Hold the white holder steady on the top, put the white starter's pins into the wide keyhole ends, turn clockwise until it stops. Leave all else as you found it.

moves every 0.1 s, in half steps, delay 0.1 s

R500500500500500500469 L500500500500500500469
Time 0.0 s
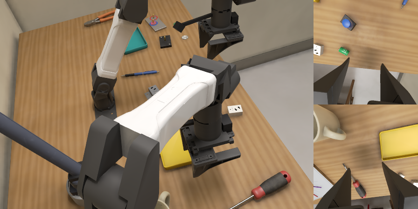C548 R499653342498600498481501598075 L518653439499600499481500598075

R502500502502494496500 L500502488500504496500
R506498504504486490500 L502504468500512490500
R512498504506476482500 L501508440500520484500
R514496508506468476500 L505510412500528478500
R516494510508464474500 L506514392498530476500
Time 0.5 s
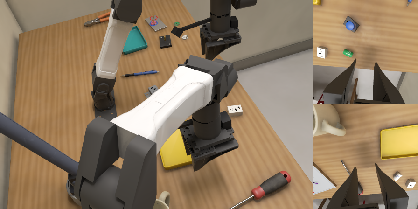C548 R500653343505600500472501596044 L518654433505600499489501599044

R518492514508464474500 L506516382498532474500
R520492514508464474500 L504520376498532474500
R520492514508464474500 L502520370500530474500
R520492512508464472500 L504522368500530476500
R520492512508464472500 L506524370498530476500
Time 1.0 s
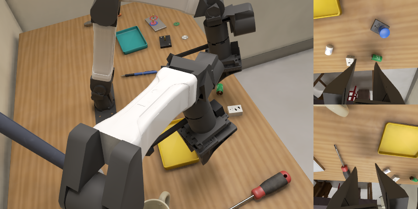C548 R504652346523597509448504585044 L520658407523597495512502599044

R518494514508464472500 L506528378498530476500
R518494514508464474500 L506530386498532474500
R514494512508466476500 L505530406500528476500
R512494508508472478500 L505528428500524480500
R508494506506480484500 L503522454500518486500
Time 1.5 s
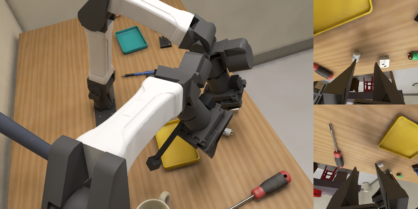C548 R508651348536590522430511570044 L521665383537592487533500594044

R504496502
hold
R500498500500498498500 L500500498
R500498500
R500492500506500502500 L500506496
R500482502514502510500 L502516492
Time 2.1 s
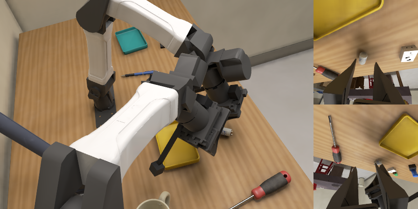C548 R509651349539588526426513566044 L522667379540590485538499592044

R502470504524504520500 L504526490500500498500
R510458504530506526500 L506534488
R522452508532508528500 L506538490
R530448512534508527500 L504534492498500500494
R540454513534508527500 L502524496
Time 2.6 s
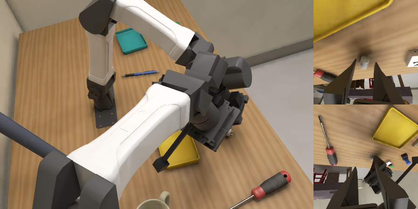C548 R510645350526588540428490569044 L523672377541590484538498592044

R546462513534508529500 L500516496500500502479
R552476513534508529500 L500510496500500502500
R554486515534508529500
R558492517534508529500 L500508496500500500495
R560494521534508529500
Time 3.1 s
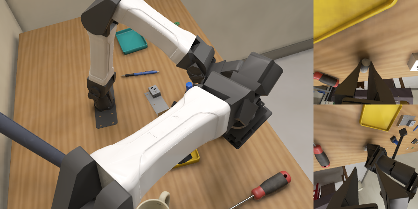C548 R520639353511579561437458566044 L523674376541590484538499592020

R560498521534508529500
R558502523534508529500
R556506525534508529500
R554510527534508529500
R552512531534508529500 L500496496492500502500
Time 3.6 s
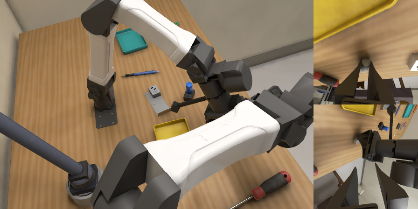C548 R532639357500562578453431555044 L523674376541590484539499592020

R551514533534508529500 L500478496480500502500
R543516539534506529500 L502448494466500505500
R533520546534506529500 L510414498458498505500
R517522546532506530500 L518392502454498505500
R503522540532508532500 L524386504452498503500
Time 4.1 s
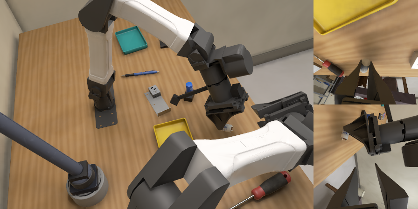C548 R541642366493539592472411536044 L524665376538587468538517591020

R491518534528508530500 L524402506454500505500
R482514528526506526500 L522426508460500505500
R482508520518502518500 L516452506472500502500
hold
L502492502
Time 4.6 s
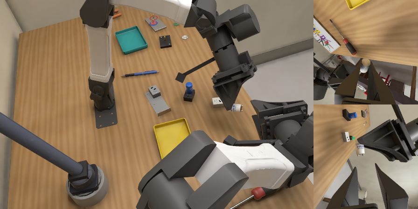C548 R540644372493520598490402520044 L528649377537575445538542582020

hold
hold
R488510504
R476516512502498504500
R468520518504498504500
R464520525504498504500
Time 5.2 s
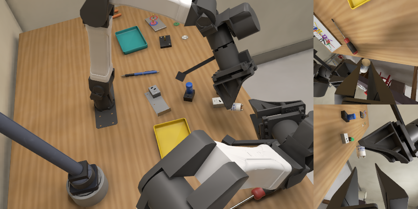C548 R538645373492519598491402518044 L528649377536574444538543582020

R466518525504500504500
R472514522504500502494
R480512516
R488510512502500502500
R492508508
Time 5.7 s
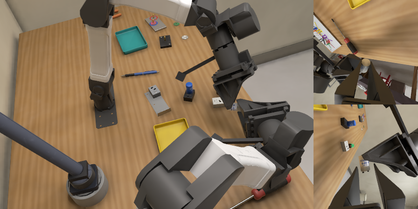C548 R532647378491516598492401515038 L528649377536574444538543582020

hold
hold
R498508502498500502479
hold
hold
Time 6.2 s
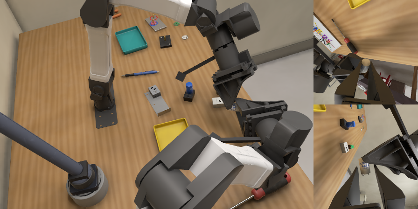C548 R531647379491515599492401514036 L528649377536574444538543582020

hold
R498506502500500500495 L502500502498498502518
hold
hold
hold
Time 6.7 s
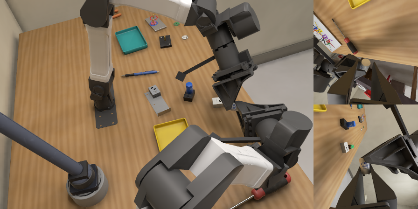C548 R531648379492515599492401514020 L528648377536574444537544582038

L502500500500500502506
R498506502496500508500 L500498500498496496500
R500506502494500520500 L498496504496492486500
R500504502492500532500 L496492508494488476500
R500498504491500538500 L492488506492486470500
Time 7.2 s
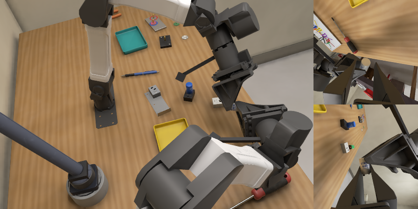C548 R532648378491516598496401516020 L528648377539573444537543582044

R500494504491502540500 L492484506491484466500
R504492504491502542500 L492482508491482466500
R504494504491502542500 L494482510493482466500
R504496504489502544500 L496480508493480466500
R506496502489502544500 L498480504493480466500
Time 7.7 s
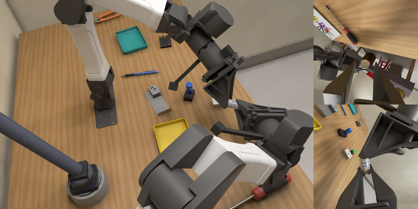C548 R532647379487519597525406522020 L527645378560558446537539584044

R508496502489502544500 L500480502495480466500
R506496502491502540500 L502482502498482468500
R504498502492502532500 L502484502498486474500
R504498500496502522500 L502488500498490482500
hold
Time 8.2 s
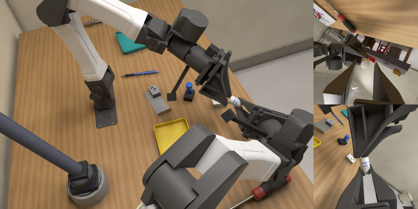C548 R533646380483522596552419528020 L527642379579541454534533588044

hold
hold
hold
L504500498500498498500
L508500496
L512504494500496498500
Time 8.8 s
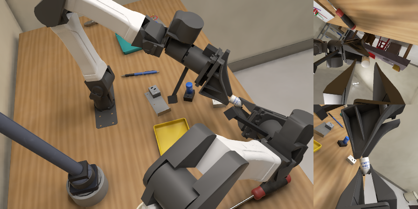C548 R533646380482522596555422528020 L527641379582537456533532589044

L516506492498496500500
L516506492498496500500
L514502492498496500494
L510498494500498498500
hold
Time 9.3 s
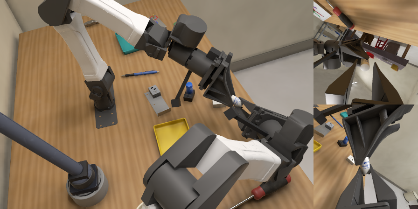C548 R533646380482522596555422528020 L530643378583538458530533589038

hold
L506494498500500498479
hold
L504496496
hold
R502502500500498502516 L504496498500500498495
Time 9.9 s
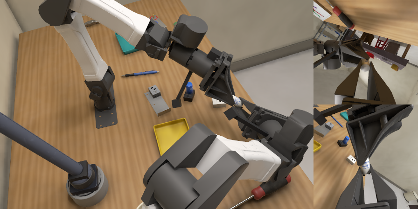C548 R533646380482522596555422528020 L530643378583538458530533589020

hold
hold
R502500498500500500500
R504500496498502500500 L504496498500498500500
R504500488494508496500 L498494502504496510500
R504498480490516490500 L490494510508494522500
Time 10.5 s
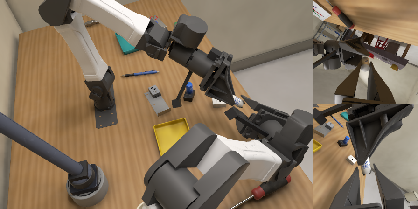C548 R533646380482523596556422529036 L530643378583538459530533590020

R488496486488524484500 L482494524512492532500
R474500502486528480500 L479494534515490538500
R466510523484530478500 L479496544517490542500
R461518541482530478464 L487500554517488542500
R461522553482530478500 L495508560519488544500
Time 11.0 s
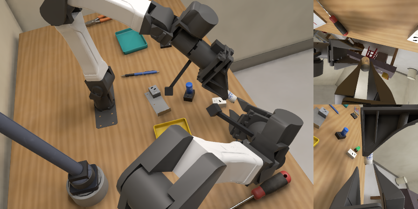C548 R529647380503533594552419527032 L526642384572561468516529594020

R461526557482528478500 L503508560517488540500
R463532557482530480500 L509508558517488540500
R467530557482530480500 L507514556517488540500
R471530556484530478500 L507524554519488544500
R475530556484530478500 L507532552519488544500
